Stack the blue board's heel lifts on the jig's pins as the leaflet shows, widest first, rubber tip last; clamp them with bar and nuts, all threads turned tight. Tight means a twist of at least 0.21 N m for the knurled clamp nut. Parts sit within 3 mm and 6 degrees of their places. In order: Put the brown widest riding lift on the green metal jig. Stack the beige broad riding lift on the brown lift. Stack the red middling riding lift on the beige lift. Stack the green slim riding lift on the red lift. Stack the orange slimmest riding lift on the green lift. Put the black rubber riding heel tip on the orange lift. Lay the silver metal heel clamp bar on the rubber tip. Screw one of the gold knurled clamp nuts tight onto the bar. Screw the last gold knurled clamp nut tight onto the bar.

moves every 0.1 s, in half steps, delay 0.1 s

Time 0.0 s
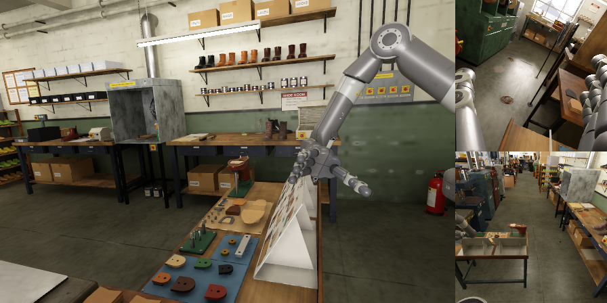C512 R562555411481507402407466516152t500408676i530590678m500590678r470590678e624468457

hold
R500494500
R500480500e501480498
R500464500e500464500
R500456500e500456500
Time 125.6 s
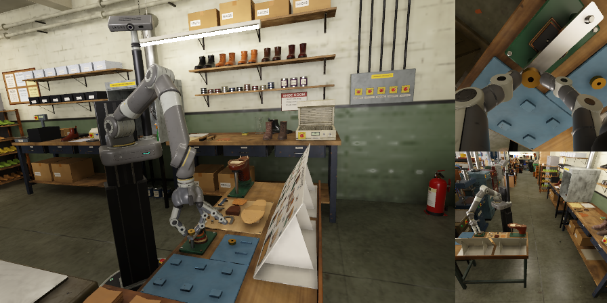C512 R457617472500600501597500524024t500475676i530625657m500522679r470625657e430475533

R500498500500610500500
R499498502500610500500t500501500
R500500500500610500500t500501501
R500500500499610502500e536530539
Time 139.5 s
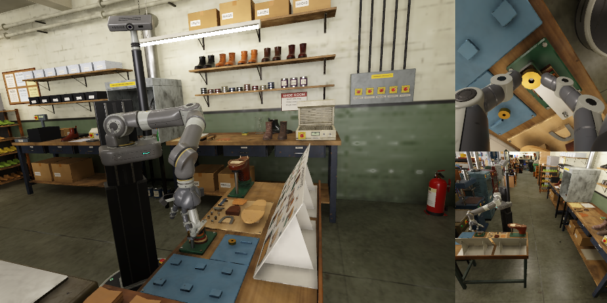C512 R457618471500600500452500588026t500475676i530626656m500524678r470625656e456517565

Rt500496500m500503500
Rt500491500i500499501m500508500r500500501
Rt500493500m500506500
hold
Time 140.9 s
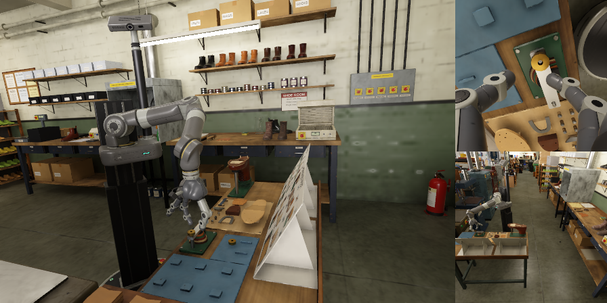C512 R465611473500600500414500551043t500466676i530625657m500532678r470625657e455508565

R552502505500400500500e493474482
R554506506500400500500e493478482
R554512506500400500500e493486482
R552516505500402500500e494492478
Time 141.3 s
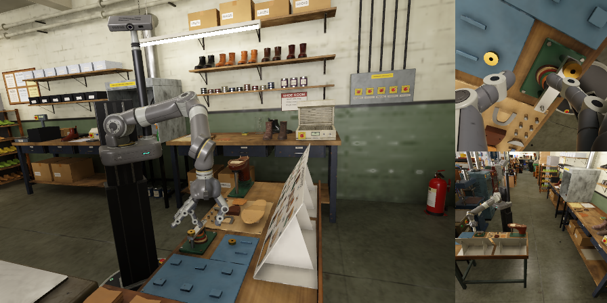C512 R476612473500600500401500486043t500466676i530625657m500532678r470625657e454504562

R552524505500402500500e493496475
R552528505501402498500e494502473
R551528507501406498500e495508476
R546526504501412498500e495512476
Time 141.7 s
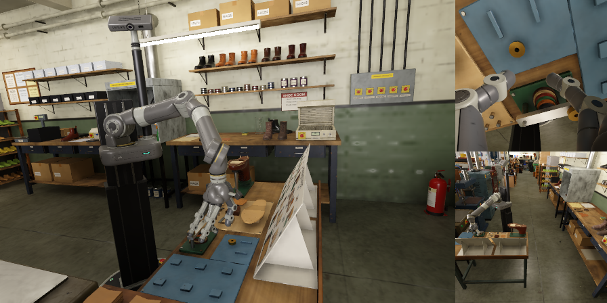C512 R487617474499600500438500422043t500466676i530625657m500532678r470625657e452504556

R535520504501432498500e496510479
R523514501499454497500
R513506501498476499500
hold
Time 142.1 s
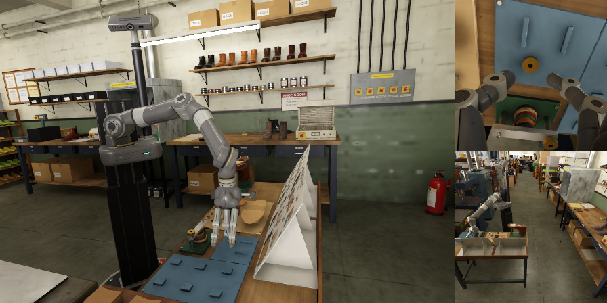C512 R495621475500600500480500402043t500466676i530625657m500532678r470625657e452506552

hold
hold
hold
R500518500
R500536500
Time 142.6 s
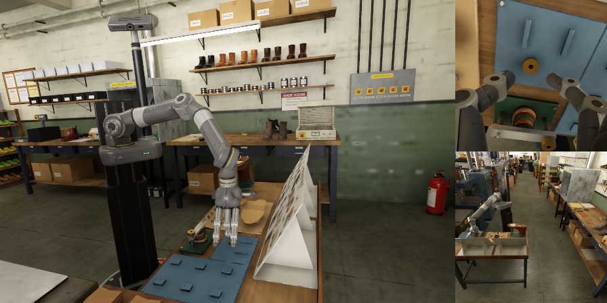C512 R495621475500600500481500402043t500466676i530625657m500532678r470625657e452506552

R500544500
R502538501501500498500
R499530502
R498522499
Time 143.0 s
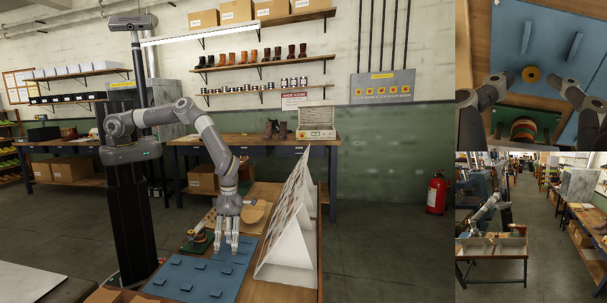C512 R495630475500600500481500402043t500466676i530625657m500532678r470625657e452512549

hold
R500502500
hold
hold
Rt500505500m500495500
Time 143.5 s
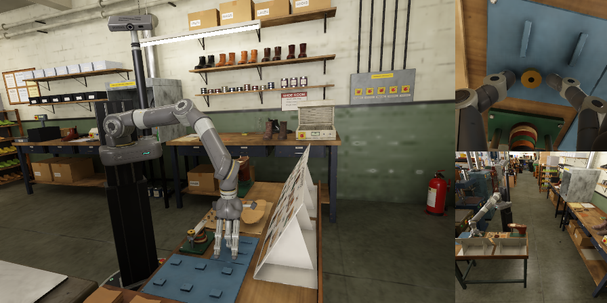C512 R495632475500600500481500402043t500465676i530625657m500532678r470625657e452513549

hold
hold
R500502500t500505500m500495500
Rt500505500m500495500
Rt500505500
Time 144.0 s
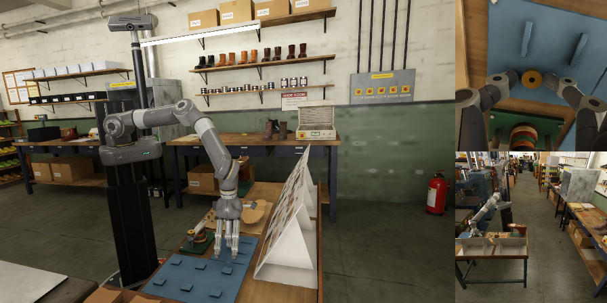C512 R495632476500600500481500402034t500470676i530625657m500527678r470625657e452513549

Rt500505500m500495500
Rt500505500m500495500
Rt500505500m500499500
Rt500503499i500499501m500495498r500499501
